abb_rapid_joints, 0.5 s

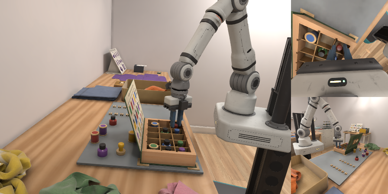R joints -46 23 124 0 33 92, 352 305 58, -1 0 -100, -72 -70 1, 24. Torso joints 452. Camera 286 1101 402, 24 -93 -29, -96 -27 7
MoveAbsJ [-46.0,23.5,124.3,0.5,32.5,91.5], vmax, fine, tool0;
g_MoveTo 23.7;
Set_torso [451.9];

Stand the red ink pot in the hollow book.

MoveAbsJ [-39.8,19.3,123.3,1.0,37.4,84.8], vmax, fine, tool0;
